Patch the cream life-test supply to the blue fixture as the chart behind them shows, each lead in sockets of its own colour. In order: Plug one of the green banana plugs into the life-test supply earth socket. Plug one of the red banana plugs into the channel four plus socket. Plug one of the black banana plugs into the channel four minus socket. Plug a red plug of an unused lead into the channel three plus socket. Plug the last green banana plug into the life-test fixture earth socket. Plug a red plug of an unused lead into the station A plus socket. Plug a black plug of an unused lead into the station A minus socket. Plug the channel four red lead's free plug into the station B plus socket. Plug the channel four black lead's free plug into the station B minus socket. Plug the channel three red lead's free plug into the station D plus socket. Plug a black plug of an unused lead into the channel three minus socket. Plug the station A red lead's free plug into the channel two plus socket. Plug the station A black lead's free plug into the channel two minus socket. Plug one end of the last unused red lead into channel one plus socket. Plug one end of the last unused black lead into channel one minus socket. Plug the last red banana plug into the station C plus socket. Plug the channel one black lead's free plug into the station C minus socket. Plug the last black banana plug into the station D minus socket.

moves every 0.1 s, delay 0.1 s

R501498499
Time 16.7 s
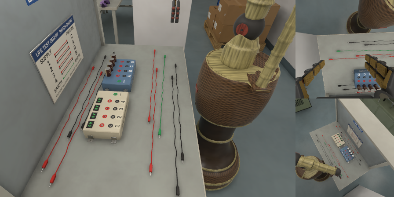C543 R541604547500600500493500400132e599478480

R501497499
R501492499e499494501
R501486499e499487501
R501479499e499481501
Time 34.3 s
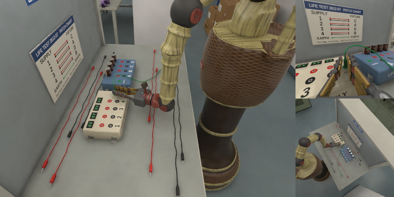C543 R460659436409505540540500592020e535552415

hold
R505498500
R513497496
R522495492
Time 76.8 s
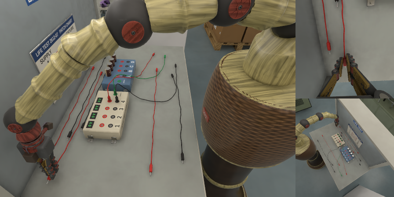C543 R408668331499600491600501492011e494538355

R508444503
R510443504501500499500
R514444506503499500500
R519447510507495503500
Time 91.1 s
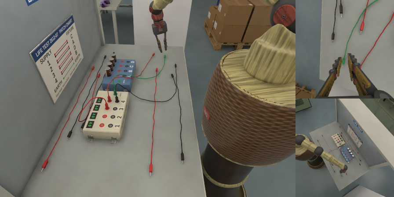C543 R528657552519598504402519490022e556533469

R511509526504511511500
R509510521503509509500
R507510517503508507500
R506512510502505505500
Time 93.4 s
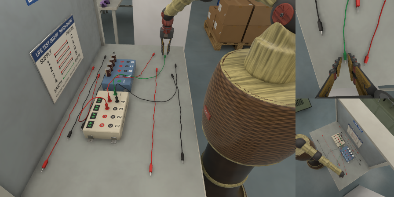C543 R533670562501600508401500511022e566546473

R500517494
R501512498
R501504499
hold
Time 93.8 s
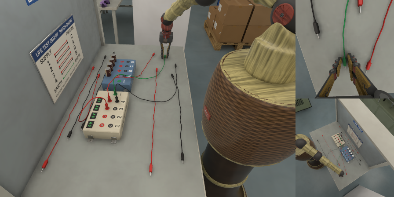C543 R533676561501600508401500511022e565551472

hold
hold
hold
R502501499500499500478
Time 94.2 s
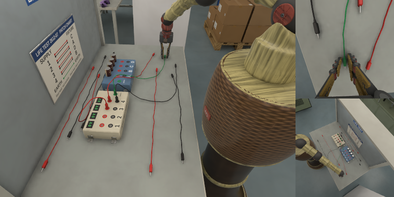C543 R533676561501600508401500511022e565551472

hold
hold
hold
hold
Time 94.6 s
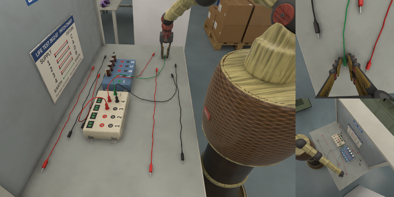C543 R533676561500600508400499510021e565551473

hold
R502500497
hold
hold
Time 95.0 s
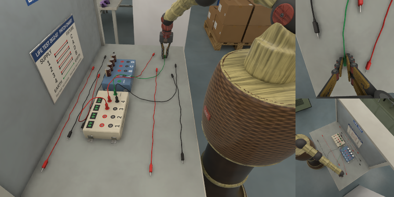C543 R533676561500600508401499510012e565551473

hold
hold
hold
R502490496
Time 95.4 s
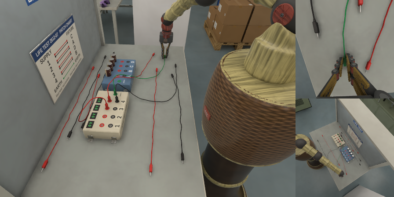C543 R533676561500600508401499510011e565551472

R500479493500501500500
R494466488497503503500
R490462480492505506500
R485463472489507509500
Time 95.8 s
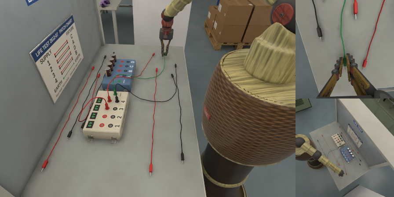C543 R531668557498600506401497513011e565543471

R482466467487509510500
R480471464485510511500
R479475464485510512500
R479479465485509512500
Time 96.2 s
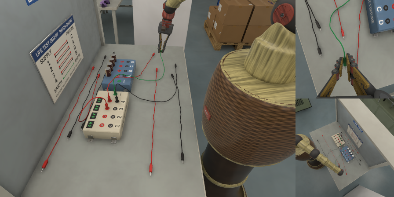C543 R523655544484598489405487527011e566530470

R480481465486509512500
R480482465486510512500e505498498
R480483465486510512500e505501497
R480485465486509512500
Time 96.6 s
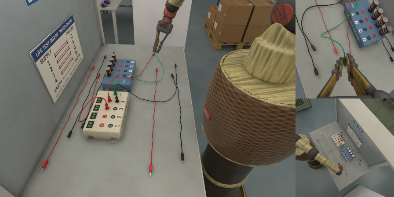C543 R514648530466591475412479543011e568524468

R480486467486509513500
R480487468486510513500
R481488467485510512500
R480488467486510512500
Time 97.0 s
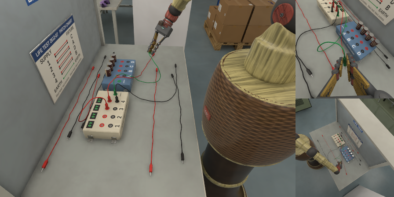C543 R506643517447577465423474558011e570522465

R480489467486510512500
R479490467486510512500
R479490467486509512500
R479491466486509513500
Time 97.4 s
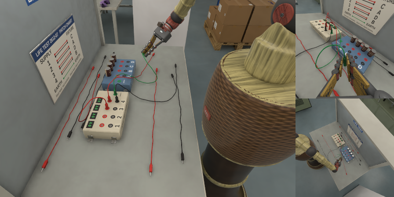C543 R497640503431560460436476573011e570522463

R478492467487510513500
R477492466487510512500
R476492465486510512500
R475495464486510512500
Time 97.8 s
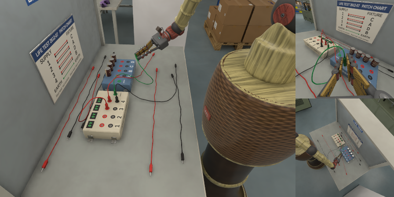C543 R487637489417540460451482585011e569524460

R473497464486509512500
R470501466487509512500
R469505468488509511500
R471512475489508510500
